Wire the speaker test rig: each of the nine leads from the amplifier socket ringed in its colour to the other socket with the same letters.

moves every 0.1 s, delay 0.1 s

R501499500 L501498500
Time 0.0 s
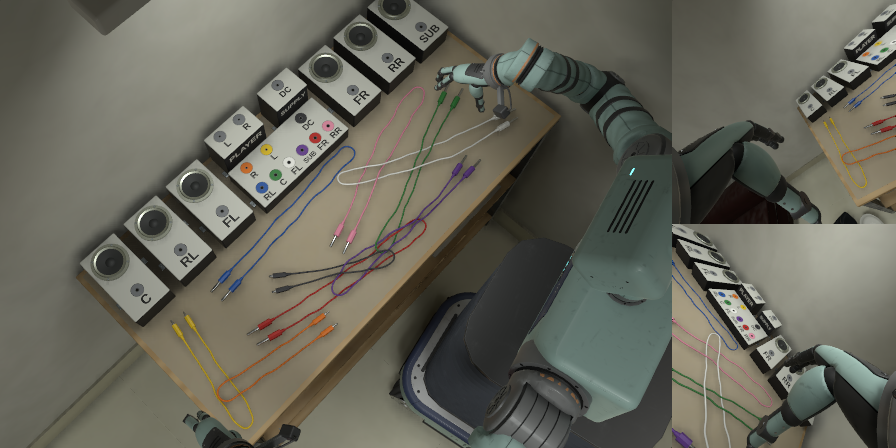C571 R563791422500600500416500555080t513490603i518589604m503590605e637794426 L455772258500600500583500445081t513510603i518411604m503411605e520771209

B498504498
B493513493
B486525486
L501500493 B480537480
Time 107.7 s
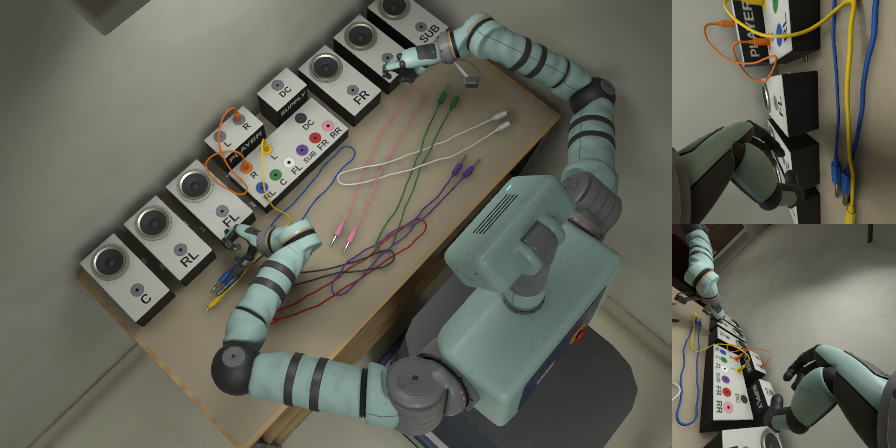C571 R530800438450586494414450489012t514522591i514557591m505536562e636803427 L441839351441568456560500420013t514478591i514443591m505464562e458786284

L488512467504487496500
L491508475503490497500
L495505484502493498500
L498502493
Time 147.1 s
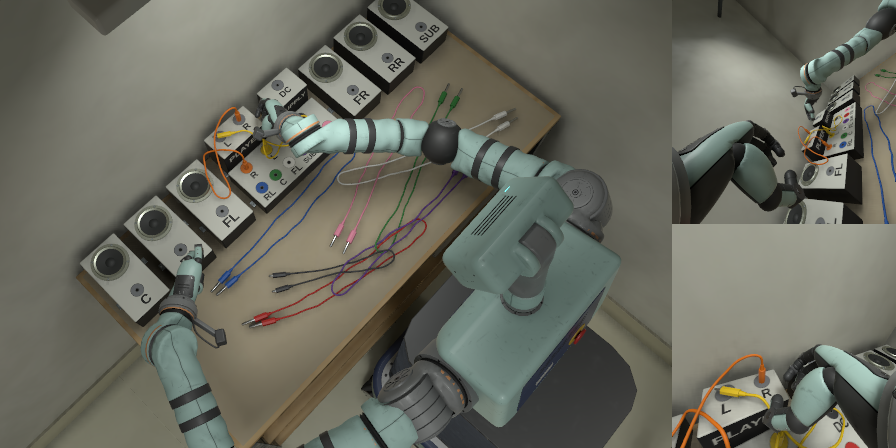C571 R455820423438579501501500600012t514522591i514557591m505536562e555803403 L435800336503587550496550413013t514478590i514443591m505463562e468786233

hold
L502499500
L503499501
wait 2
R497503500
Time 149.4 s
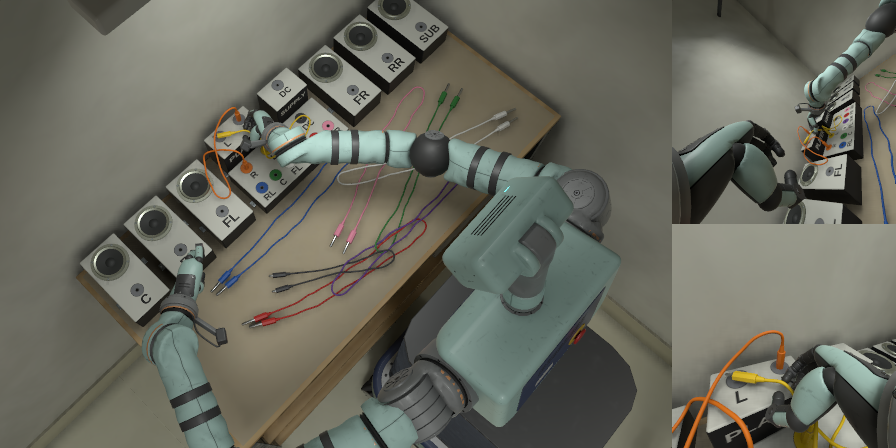C571 R447833423438579501501500600005t514526591i515551592m505536562e549801395 L436800337503587550496550413013t514478590i514443591m505463562e468786233

Rt500502500i500495500
Rt500503500i500495500
Rt500503500i501495500
Rt500504499i501495499
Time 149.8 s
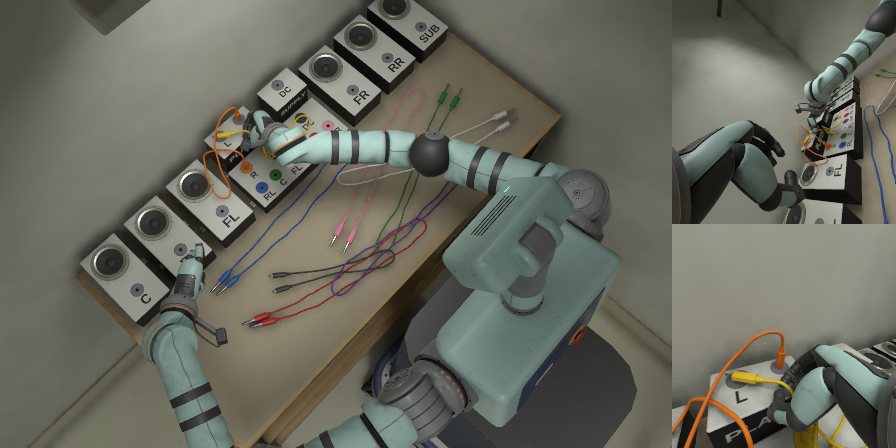C571 R447833423438579501501500600000t514529591i516545592m505536562e549801395 L436800337503587550496550413013t514478590i514443591m505463562e468786233

Rt500504500i501495499
Rt500504500i500496499
Rt500504500i500496499
Rt500503499i500499499
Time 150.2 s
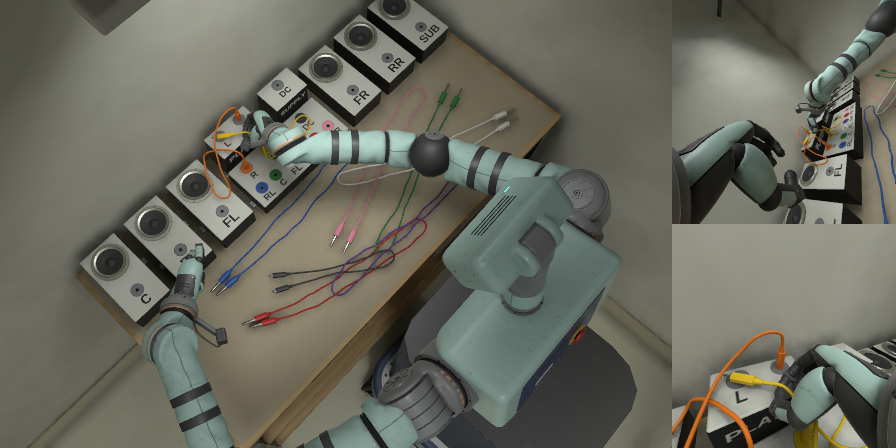C571 R447833423438579501501500600000t514531591i516542592m505536562e549801395 L436800337503587550496550413013t514478590i514443591m505463562e468786233

Rt501503498i501496498m500500499
Rt501507496i501493495m500500497
Rt501509495i502491494
Rm500500497
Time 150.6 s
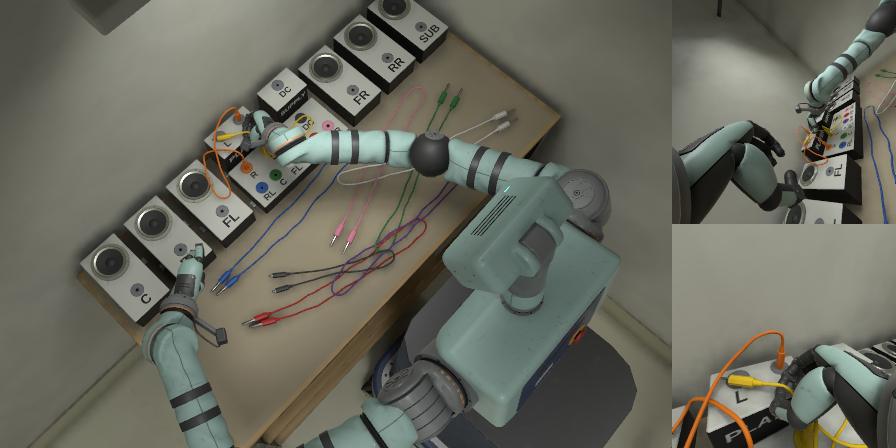C571 R447833423438579501501500600000t514532590i518541591m505537561e549801395 L436800337503587550496550413013t514478590i514443591m505463562e468786233

Rm500500497
hold
Rm500500497
hold
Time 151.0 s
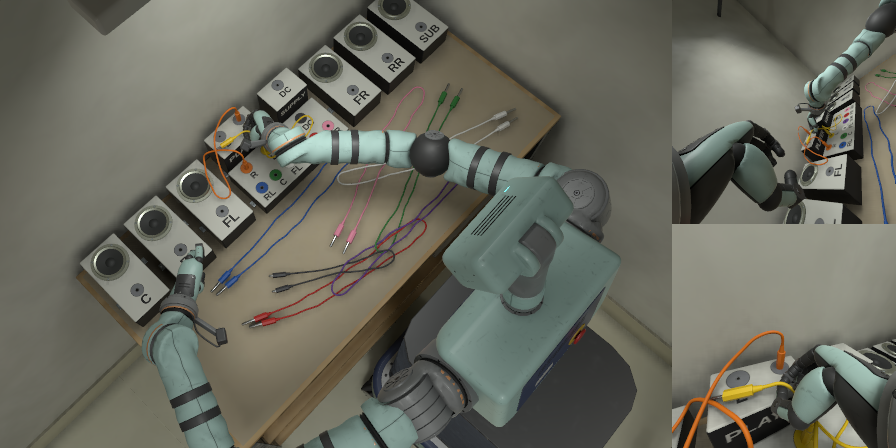C571 R447833423438579501501500600000t513534590i516540591m505537557e549801395 L436800337503587550496550413013t514478590i514443591m505463562e468786233

Rm500500497
hold
Rt502505497i501496496m500500499
Rt501497500i499506500m500500504
Rt501490501i498514501
Rt501488502i498515501m500500505
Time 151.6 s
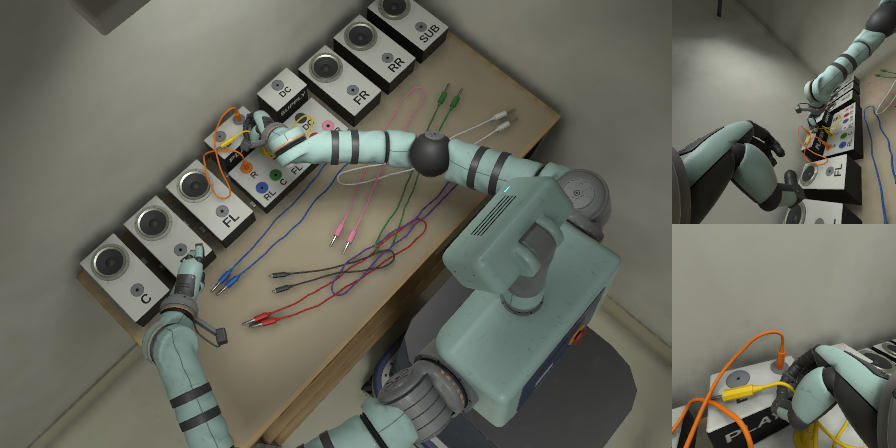C571 R447833423438579501501500600000t514533590i516543591m505536556e549801395 L436800337503587550496550413013t514478590i514443591m505463562e468786233

Rt500491501m500500502
Rm500500504
hold
hold
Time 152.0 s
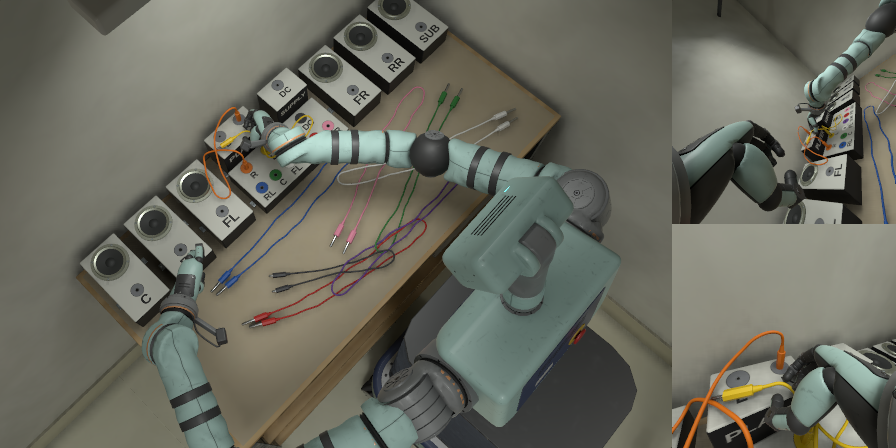C571 R447832423438579501501500600011t514522591i515556592m506536561e549801395 L436800337503587550496550413013t514478590i514443591m505463562e468786233

hold
hold
R502495499
R502491499
R502486500
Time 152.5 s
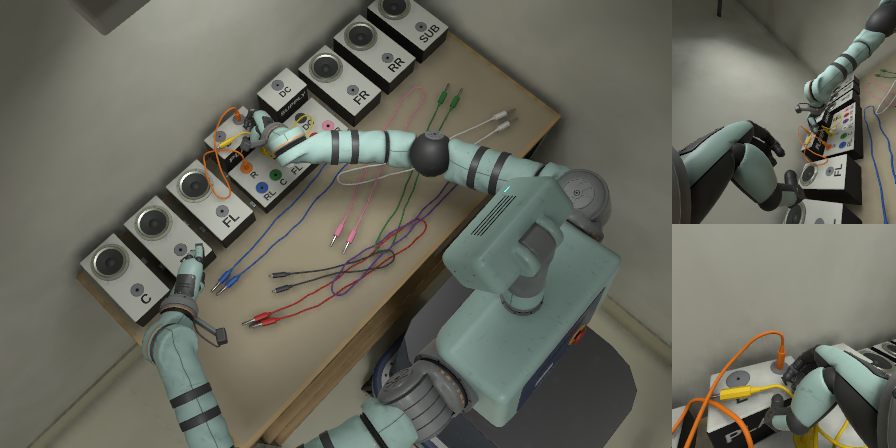C571 R447832423438579501501500600012t514522591i515557592m505536562e549801395 L436800337503587550496550413013t514478590i514443591m505463562e468786233

R501481500
R501481500
R502486499
R502491499
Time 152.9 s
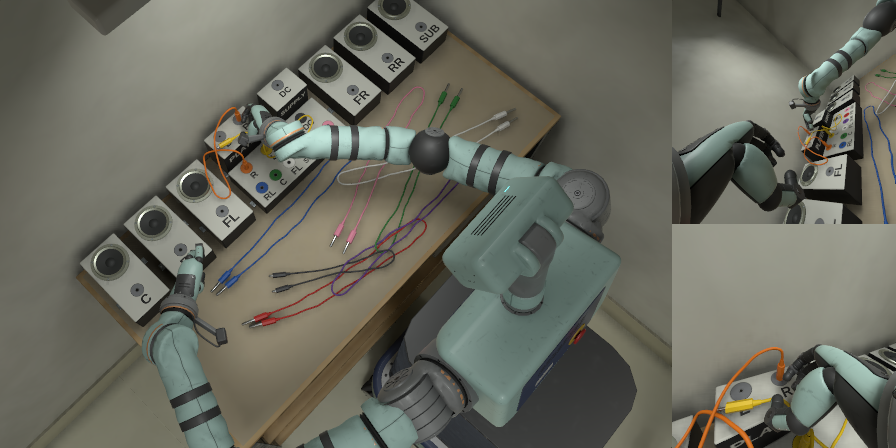C571 R447826423439579501501500600012t514522591i515557592m505536562e549798395 L436800337503587550496550413013t514478590i514443591m505463562e468786233

hold
hold
hold
hold
R502498500501498500500
